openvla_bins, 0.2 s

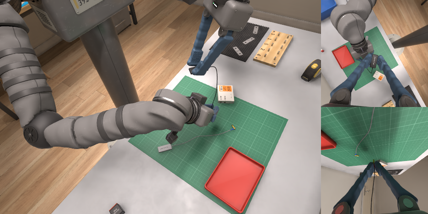R 164 10 625, 59 1 81, -73 -43 53, 2. L 89 -100 473, -25 64 73, -25 -77 59, 18. Camera 594, -12 -58 -81

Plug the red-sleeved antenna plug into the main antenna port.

127 129 129 101 124 88 0 127 133 142 129 137 138 19
